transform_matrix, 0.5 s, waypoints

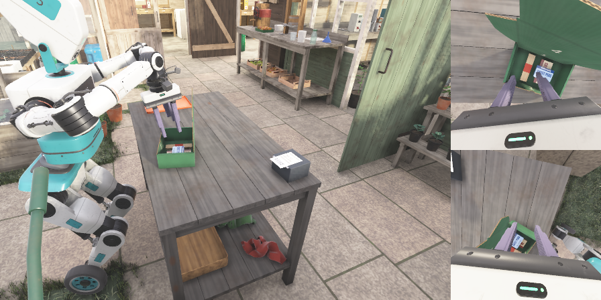R 489 -196 228, 14 0 -99, -93 -35 -13, 49. L 472 58 172, 17 -2 -99, 45 -89 9, 56. Base. Camera 581 -1070 689, 11 84 -54, 99 -13 1
right matrix: 0.342 -0.929 0.143 0.489 -0.938 -0.346 -0.002 -0.196 0.051 -0.134 -0.990 0.228; gripper: 0.049
left matrix: 0.879 0.445 0.169 0.472 0.454 -0.891 -0.016 0.058 0.143 0.091 -0.985 0.172; gripper: 0.056
base: 0.000 0.000 0.000

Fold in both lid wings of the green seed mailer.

right matrix: 0.092 -0.984 0.154 0.500 -0.996 -0.093 -0.002 -0.162 0.016 -0.153 -0.988 0.246
left matrix: 0.516 0.837 0.183 0.482 0.852 -0.524 -0.001 0.127 0.095 0.157 -0.983 0.223
